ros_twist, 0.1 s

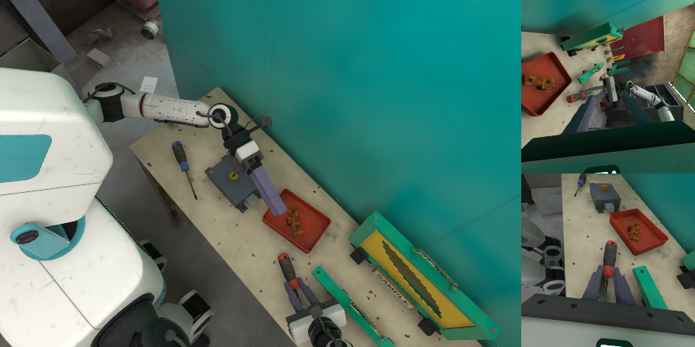R 356 -326 18, 31 64 -71, 90 -43 0, 25. L 425 -181 201, -21 -93 -29, -16 -26 95, 64. Base. Camera 158 -332 1049, 33 26 -91, 69 -72 4

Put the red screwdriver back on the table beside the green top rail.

right_twist: {linear: {x: 0.000, y: 0.000, z: 0.000}, angular: {x: 0.00, y: 0.00, z: 0.00}}
right_gripper: {position: 0.036}
left_twist: {linear: {x: 0.000, y: 0.000, z: 0.000}, angular: {x: 0.00, y: 0.00, z: 0.00}}
left_gripper: {position: 0.064}
cmd_vel: {linear: {x: 0.000, y: 0.000}, angular: {z: 0.00}}
